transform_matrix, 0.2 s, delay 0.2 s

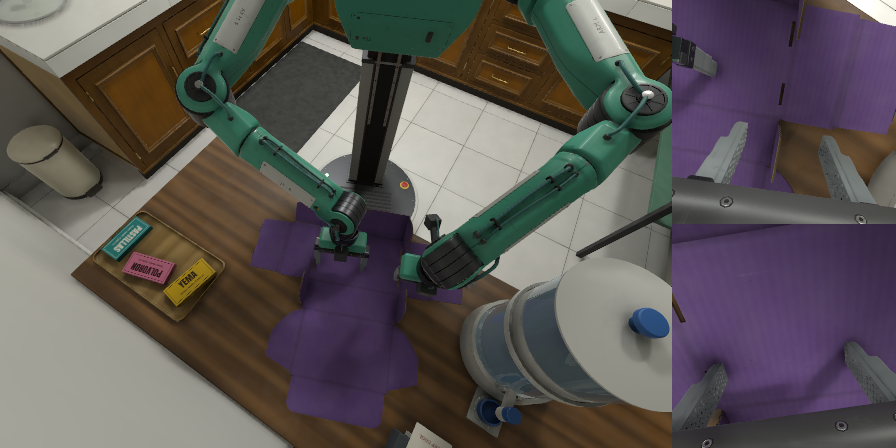R 615 -64 16, 18 0 -98, 0 100 0, 107. L 668 108 124, -16 -5 -99, 4 100 -6, 66. Base. Camera 910 -56 806, -46 -4 -89, -14 99 3
right matrix: -0.984 0.002 0.177 0.615 0.002 1.000 -0.002 -0.064 -0.177 -0.002 -0.984 0.016; gripper: 0.107
left matrix: -0.986 0.040 -0.162 0.668 0.049 0.997 -0.053 0.108 0.159 -0.060 -0.985 0.124; gripper: 0.066
base: 0.000 0.000 0.000

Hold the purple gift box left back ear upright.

right matrix: -0.985 -0.004 0.175 0.617 -0.007 1.000 -0.016 -0.067 -0.175 -0.017 -0.984 0.008
left matrix: -0.959 0.038 -0.282 0.720 0.037 0.999 0.009 0.100 0.282 -0.002 -0.959 0.089
